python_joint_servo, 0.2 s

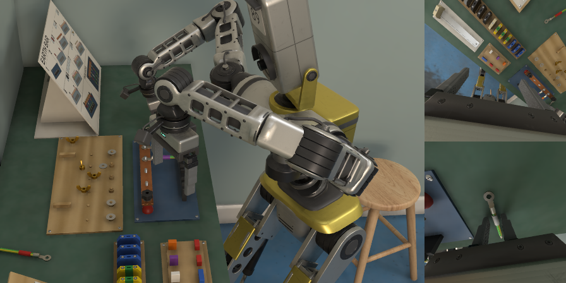R joints 73 130 -99 123 -88 81 16, 83 -492 14, -26 11 -96, -42 -91 0, 26. L joints 131 19 -100 85 -52 97 -114, 401 46 311, 0 0 -100, 0 -100 0, 110. Torso joints 337. Base. Camera 984 928 1152, -50 -64 -58, -81 59 4
right.servo_j([1.273, 2.277, -1.725, 2.151, -1.537, 1.419, 0.276])
right.gripper.move(0.026)
left.servo_j([2.289, 0.324, -1.747, 1.488, -0.901, 1.696, -1.995])
left.gripper.move(0.110)
torso.move(0.337)
base.move(0.000, 0.000, 0.000)

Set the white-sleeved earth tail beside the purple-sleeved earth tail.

right.servo_j([1.271, 2.274, -1.743, 2.151, -1.547, 1.400, 0.280])
